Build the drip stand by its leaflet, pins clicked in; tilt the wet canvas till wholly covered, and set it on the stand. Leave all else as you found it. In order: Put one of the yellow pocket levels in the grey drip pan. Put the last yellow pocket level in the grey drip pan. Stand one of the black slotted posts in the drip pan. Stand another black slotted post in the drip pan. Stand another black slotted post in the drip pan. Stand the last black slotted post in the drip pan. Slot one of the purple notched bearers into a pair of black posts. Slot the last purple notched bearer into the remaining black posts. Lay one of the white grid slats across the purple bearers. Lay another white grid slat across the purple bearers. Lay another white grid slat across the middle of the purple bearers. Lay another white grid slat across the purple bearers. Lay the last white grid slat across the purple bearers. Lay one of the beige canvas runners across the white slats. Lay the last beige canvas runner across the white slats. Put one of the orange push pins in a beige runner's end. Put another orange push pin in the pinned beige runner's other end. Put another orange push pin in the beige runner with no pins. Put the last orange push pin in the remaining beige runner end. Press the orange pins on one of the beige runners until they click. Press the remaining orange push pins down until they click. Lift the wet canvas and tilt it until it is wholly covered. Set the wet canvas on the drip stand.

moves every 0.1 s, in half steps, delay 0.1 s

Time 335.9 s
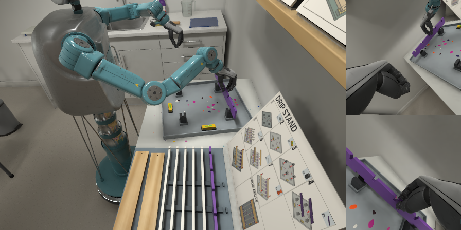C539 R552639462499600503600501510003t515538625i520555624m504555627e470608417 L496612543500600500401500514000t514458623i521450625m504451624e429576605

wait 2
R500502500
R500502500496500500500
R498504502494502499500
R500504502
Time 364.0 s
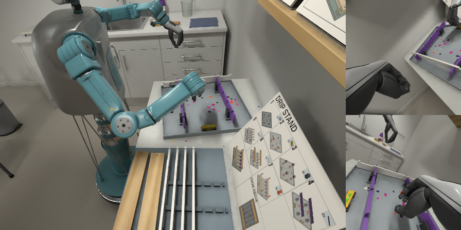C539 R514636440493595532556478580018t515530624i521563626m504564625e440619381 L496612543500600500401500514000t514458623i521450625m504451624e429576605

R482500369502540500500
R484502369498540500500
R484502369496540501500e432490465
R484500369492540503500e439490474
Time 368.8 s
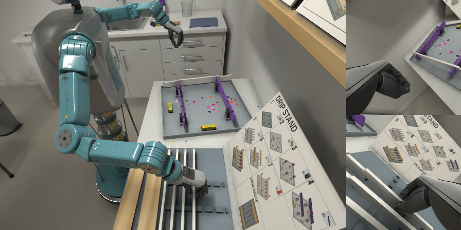C539 R503653339500600500600500491003t515538625i522557624m505557627e412611364 L496612543500600500401500514000t514458623i521450625m504451624e429576605

R499430506
R498418514
R494418532500498502500
R492426551
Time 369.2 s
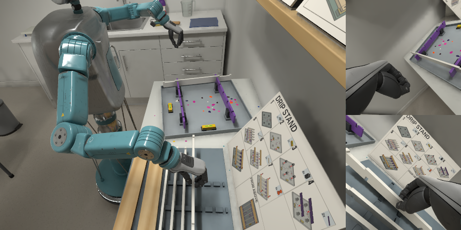C539 R502637343500600500600500492003t515538625i522557624m505557627e411606361 L496612543500600500401500514000t514458623i521450625m504451624e429576605

R489448577500494500500
R486468595500490500500
R487486609502486500500
R490496616502482500500
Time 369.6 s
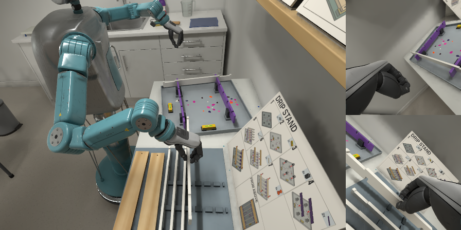C539 R499629361500600499600500498003t515539625i522557624m505556627e409607362 L496612543500600500401500514000t514458623i521450625m504451624e429576605

R494500618502478502500
R496500618502474502500
R500500619502470500500
R502500619502468500500
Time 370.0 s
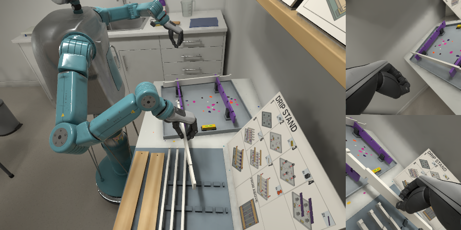C539 R498629386500600500599501515003t515539625i522557624m505556627e411608362 L496612543500600500401500514000t514458623i521450625m504451624e429576605

R506500618502466500500
R510500618502464500500
R514498617502460500500
R516498613502458500500
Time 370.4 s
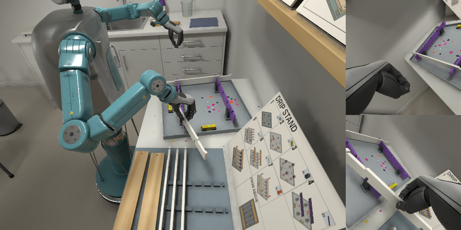C539 R500629413499600499590501543003t515538625i522557624m505556627e422605362 L496612543500600500401500514000t514458623i521450625m504451624e429576605

R519498607502458500500
R520500603502458500500
R522500597502458500500
R525500594502458500500
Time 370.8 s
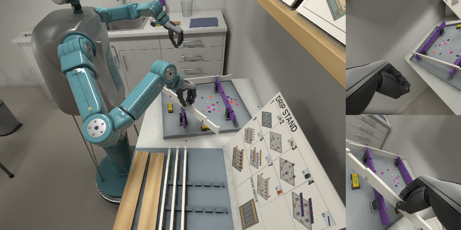C539 R503629431498600499576502565003t515538625i522557624m505556627e438606369 L496612543500600500401500514000t514458623i521450625m504451624e429576605

R525498592502458498500
R525498588502460498500
R526498584500460500500
R526498582500460500500
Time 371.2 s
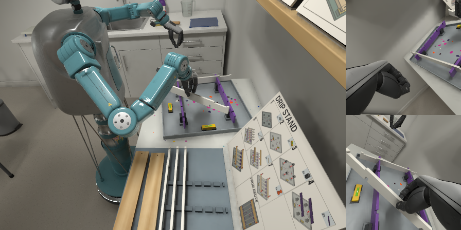C539 R509629450498600499554502584003t516538625i522557624m505556627e452610382 L496612543500600500401500514000t514458623i521450625m504451624e429576605

R526498580500458500500
R529500576502458500500
R529500574502460500500
R529500572500460500500
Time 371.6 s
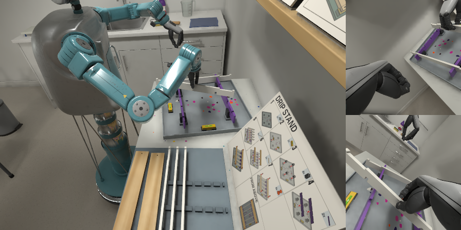C539 R514629466498600499526501597003t515538625i522557624m505556627e464609398 L496612543500600500401500514000t514458623i521450625m504451624e429576605

R530498570500460500500
R528498566500462500500
R525500556500468498500
R521504545500474498500
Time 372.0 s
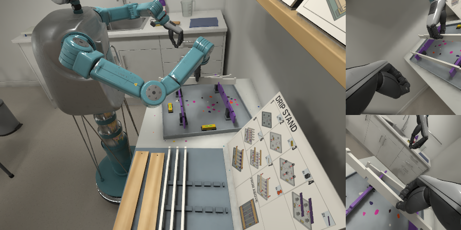C539 R521630480498600498497502600003t515538625i522557624m505556627e473603413 L496612543500600500401500514000t514458623i521450625m504451624e429576605

R514516530500480500500
R510524517500488500500
R505524509
R502516502
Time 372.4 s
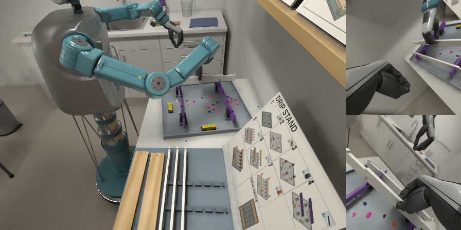C539 R522633484498600498489502599003t515538625i522557624m505556627e475601420 L496612543500600500401500514000t514458623i521450625m504451624e429576605

R500508500500500498500
hold
hold
hold
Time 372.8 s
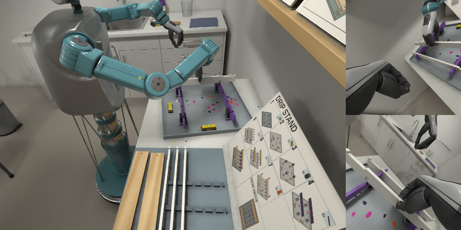C539 R522635484499600498489502599003t515538625i522557624m505556627e474602420 L496612543500600500401500514000t514458623i521450625m504451624e429576605

hold
R500500498502502498500
R500502498504502499500
R498506498506504497500
R498508498509504495500
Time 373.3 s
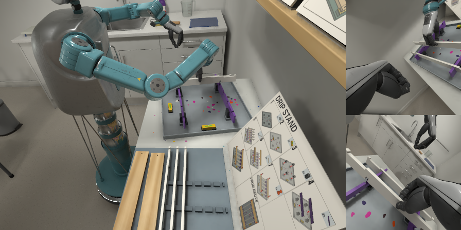C539 R523635484500600501491499600003t515538625i522556624m505556627e473603418 L496612543500600500401500514000t514458623i521450625m504451624e429576605

R498506498509504495500
R498506498506502497500
R500506500
R500510500
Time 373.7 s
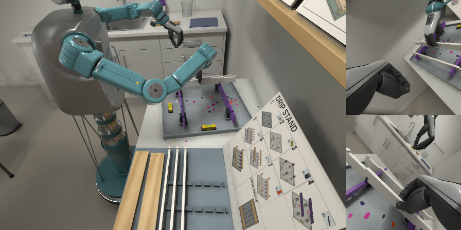C539 R522637483503600505493495600003t515538625i522556624m505556627e471606416 L496612543500600500401500514000t514458623i521450625m504451624e429576605

R500510500
R500512500
R500516500
R500520500
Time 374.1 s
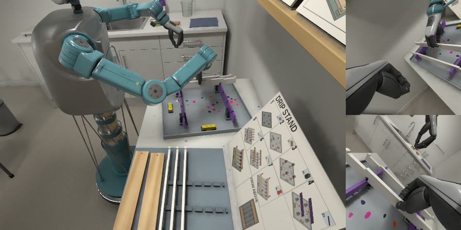C539 R522639483503600505493495600003t515538625i522557624m505556627e471607416 L496612543500600500401500514000t514458623i521450625m504451624e429576605

R500520500
R500520500500500498500
R500522500
R500522500
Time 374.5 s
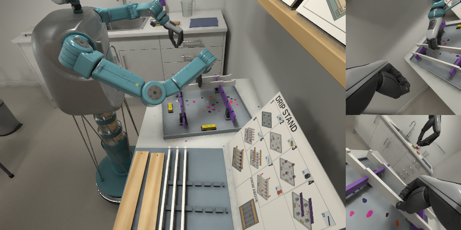C539 R522644483504600505492495600003t516538625i522557624m505556627e470609416 L496612543500600500401500514000t514458623i521450625m504451624e429576605

R500514500
hold
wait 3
Rt499503499i499497499m499499499
R500500500t500499500i500499500m500499500
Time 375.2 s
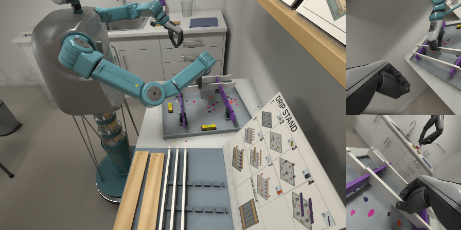C539 R522645484504600505493495600003t515538625i522556624m505556627e469609416 L496612543500600500401500514000t514458623i521450625m504451624e429576605

R500494500i500501500m500501500
R500482498t500499500i500502500m501502500
R500464496500502500500t500499500i500502500m501502500
R497450488502504502500t500498500i500503500m500503500
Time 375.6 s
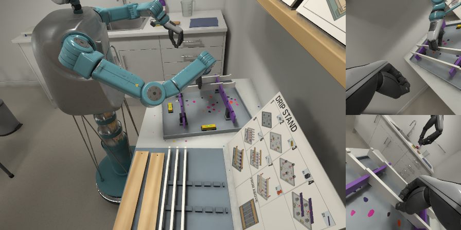C539 R522643483504600505493495600007t515536625i522559625m505559627e470608415 L496612543500600500401500514000t514458623i521450625m504451624e429576605

R494458467503512504500t500493500i500507501m500507499
R489476444505520507500t500494499i500505500m499505498
R484490413509528509500
R481496391514534514500i499499500m499500499
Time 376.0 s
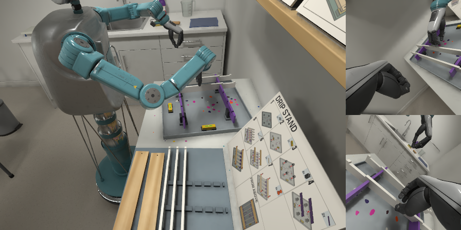C539 R521636475501600508503492600018t515531625i522564625m505564626e466610405 L496612543500600500401500514000t514458623i521450625m504451624e429576605

R477500376518540516500
R476502370520542515500
R476502368519542512500
R474502370519542510500
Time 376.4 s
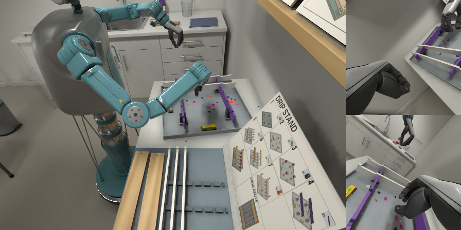C539 R516636450496598521533481593019t515530624i521563625m504564625e450613383 L496612543500600500401500514000t514458623i521450625m504451624e429576605

R474502370517542508500e401496421
R474502370513542506500e402490432
R473502372509544505500e402484442
R473502374504544502500e405482452
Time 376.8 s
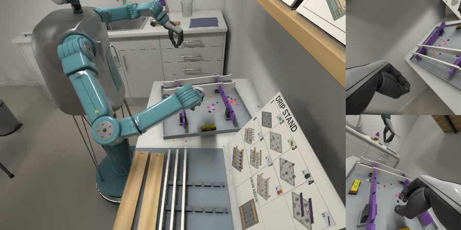C539 R511636423499594533560474575019t515530624i521563625m504564625e429611368 L496612543500600500401500514000t514458623i521450625m504451624e429576605

R473502374500544502500e412484465
R473502374494544503500e420488476
R473500374489544505500
R473502374485544506500
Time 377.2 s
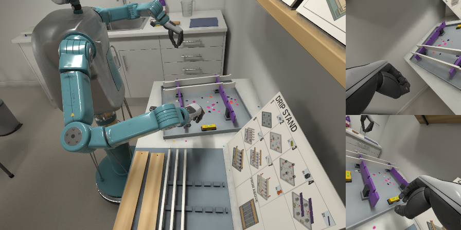C539 R506635397509595531581475553019t515530624i521563625m504564625e412608362 L496612543500600500401500514000t514458623i521450625m504451624e429576605

R473502374483544510500
R473502376480544512500
R475502376478544513500
R477504376478544515500
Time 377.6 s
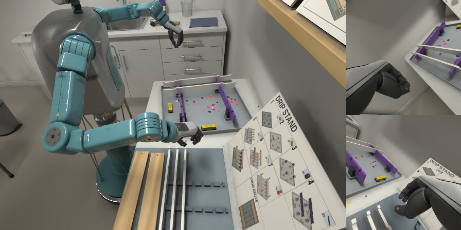C539 R500635370510598517595485528019t515530624i521563625m504564625e403605361 L496612543500600500401500514000t514458623i521450625m504451624e429576605

R478506380480544516500
R479514391484540516500
R482528413488532513500
R487540438493522509500
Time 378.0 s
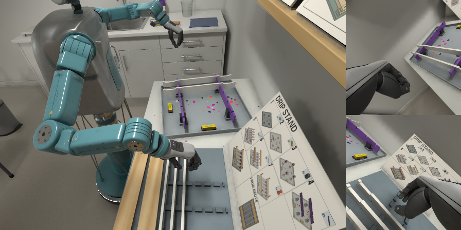C539 R496637346503600503600497500019t515530624i521563625m504564625e402602359 L496612543500600500401500514000t514458623i521450625m504451624e429576605

R492538465495512505500
R498524486498506502500
R499512496
hold
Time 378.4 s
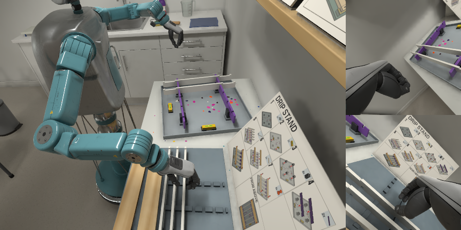C539 R495643340500600501600500492019t515530624i521563625m504564625e402603359 L496612543500600500401500514000t514458623i521450625m504451624e429576605

R500502500
hold
hold
hold
R502514500
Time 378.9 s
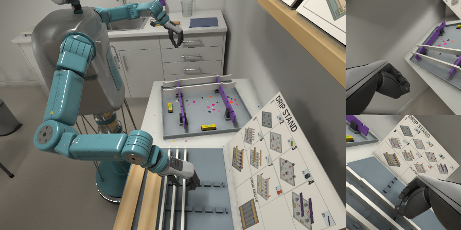C539 R495643340500600500600500492019t515530624i521563625m504564625e402603359 L496612543500600500401500514000t514458623i521450625m504451624e429576605

R502528502
R502540502
R502542502
R500540500498500500500
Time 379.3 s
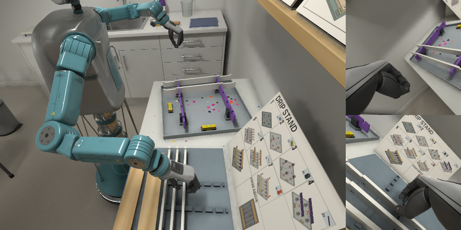C539 R495651340500600500600500492019t515530624i521563625m504564625e402605361 L496612543500600500401500514000t514458623i521450625m504451624e429576605

R500532500
R500520500
hold
hold
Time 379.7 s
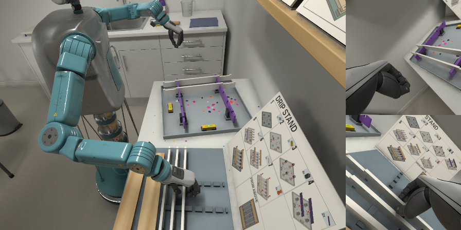C539 R495655340500600499600500492019t515530624i521563625m504564625e402607362 L496612543500600500401500514000t514458623i521450625m504451624e429576605

hold
Rt500505500i501494499m500496500
hold
Rt500506500i500494499m500496500
Rt500507500i500494499m500496501
Rt501507499i499494498m500496500
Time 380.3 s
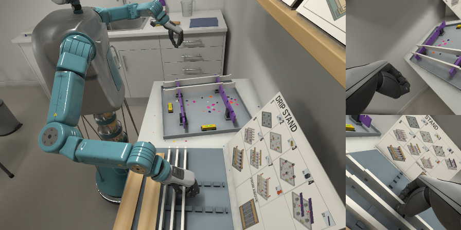C539 R495655340500600499600500492008t515535624i521557624m504560625e402607362 L496612543500600500401500514000t514458623i521450625m504451624e429576605

Rt501508499i499493498m500495500
Rt501510498i499492497
Rt500511497
Rt500513496i500492497m500496499
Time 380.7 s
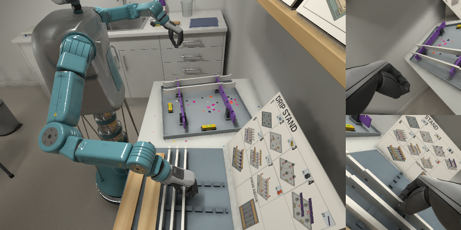C539 R495655340500600499600500492004t515537625i521555624m504556626e402607362 L496612543500600500401500514000t514458623i521450625m504451624e429576605

Rt500514496m500494498
Rm500493497
hold
hold
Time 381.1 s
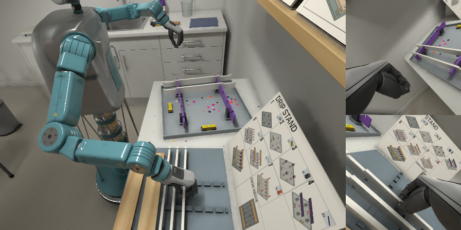C539 R495655340500600499600500492003t515537625i522555624m504555626e402607362 L496612543500600500401500514000t514458623i521450625m504451624e429576605

hold
Re506524515
Re515542528
Re518548534
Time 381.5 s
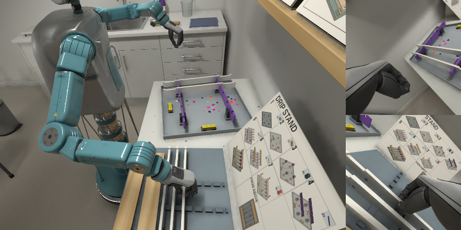C539 R495655340500600500600500492003t515537625i522555624m504555626e404611364 L496612543500600500401500514000t514458623i521450625m504451624e429576605

Re518540530
hold
hold
R500498500
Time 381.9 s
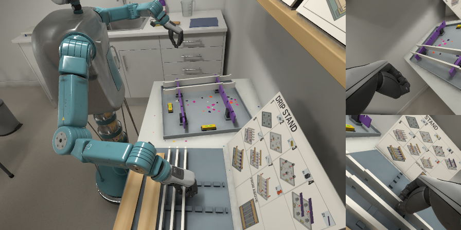C539 R495655340500600500600500492003t515537625i522555624m504555626e406616368 L496612543500600500401500514000t514458623i521450625m504451624e429577605

R500490500
R500470500
R500450502
R499428506
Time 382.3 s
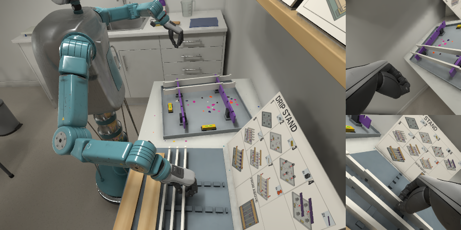C539 R495649340500600499600500492003t515537625i522555624m504555626e406615367 L496612543500600500401500514000t514458623i521450625m504451624e429576605

R498414514
R496410534
R493418558502496502500
R492434582502492502500
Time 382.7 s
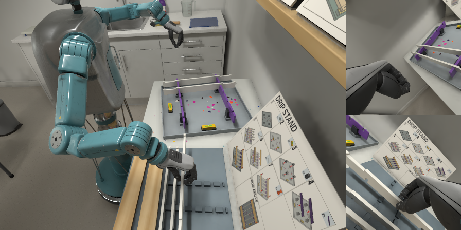C539 R494634345500600499600500492003t515537625i522555624m504555626e406611364 L496612543500600500401500514000t514458623i521450625m504451624e429576605

R494454600500488500500
R496476612500482500500
R498492619502476500500
R503500619502472500500
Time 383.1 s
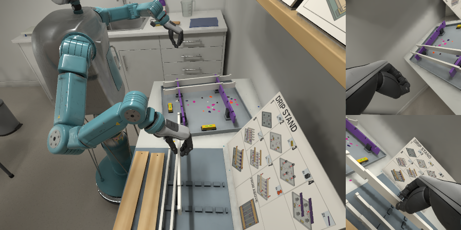C539 R493625366500600499600500502003t515537625i522555624m504555626e406611364 L496612543500600500401500514000t514458623i521450625m504451624e429576605

R507500620502468500500
R511500620502462500500
R516500619502460500500
R520500613502458500500
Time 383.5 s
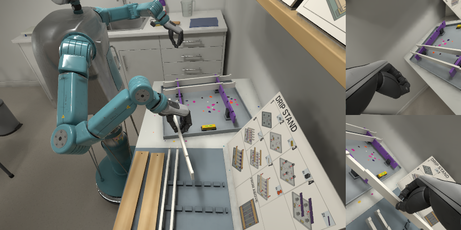C539 R494626391500600499597500526003t515537625i522555624m504555626e412609363 L496612543500600500401500514000t514458623i521450625m504451624e429576605

R521500605502458500500
R524500598502458498500e564482502
R527500594502458498500e569488511
R527498588502458498500e574494519
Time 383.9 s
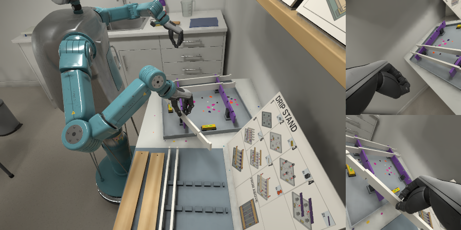C539 R499626412500600499585501553003t515537625i522555624m504555626e426605363 L496612543500600500401500514000t514458623i521450625m504451624e429576605

R530498584502456498500e575504529
R532500581502456500500
R533500579502458500500
R531498574502458498500
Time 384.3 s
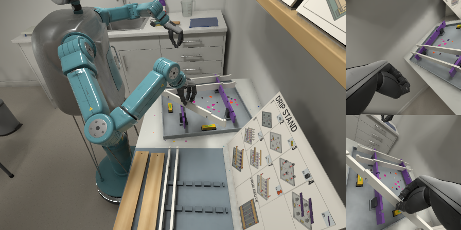C539 R505626429500600499565501576003t515537625i522555624m504555626e442607371 L496612543500600500401500514000t514458623i521450625m504451624e429577605

R531498572502458498500
R534500569500458498500
R534500567500458500500
R535498563500460500500
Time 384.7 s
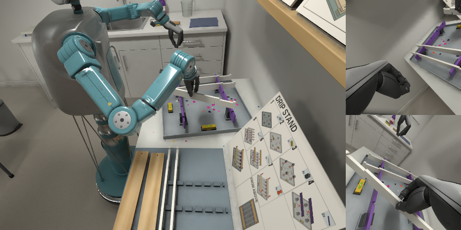C539 R512626446500600500535500594003t515537625i522555624m504555626e455608383 L496612543500600500401500514000t514458623i521450625m504451624e429577605

R535498561500460500500
R535500559502460498500
R533502556502460498500
R530512548500466498500
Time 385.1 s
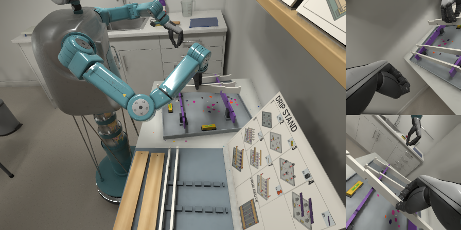C539 R519626458500600501507499600003t515537625i522555624m504555626e467605397 L496612543500600500401500514000t514458623i521450625m504451624e429577605

R525522539500472500500
R517534526500480500500
R510538515500488498500
R505530507
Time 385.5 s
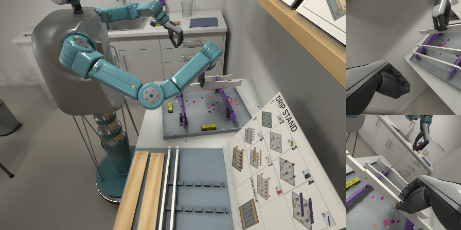C539 R523631464500600501492499600003t515537625i522555624m504555626e471604406 L496612543500600500401500514000t514458623i521450625m504451624e429577605

R502518502
R500506502500500500500
R500502500
hold
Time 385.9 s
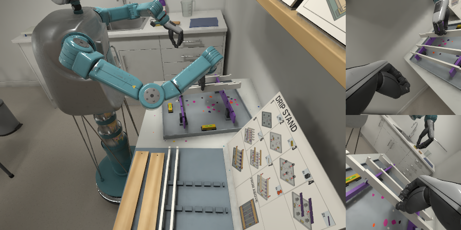C539 R524635465500600501490500600003t515537625i522555624m504555626e470605406 L496612543500600500401500514000t514458623i521450625m504451624e429577605

hold
hold
R500502502498502500500
R502504502494504499500
R501506504494504499500
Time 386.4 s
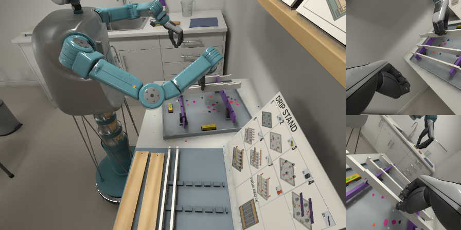C539 R524635465501600499492501600003t515537625i522555624m504555626e470605407 L496612543500600500401500514000t514458623i521450625m504451624e429577605

R502506502494504499500
R500510502
R500510500
R500510500
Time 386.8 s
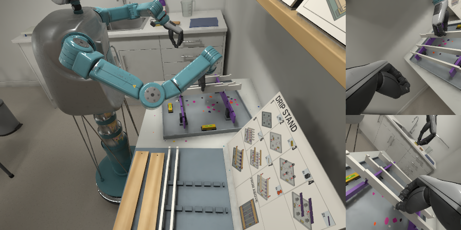C539 R524637465501600496493504600003t515537625i522555624m504555626e470605407 L496612543500600500401500514000t514458623i521450625m504451624e429577605

R500510500
R500516500
R500520500
R500522500
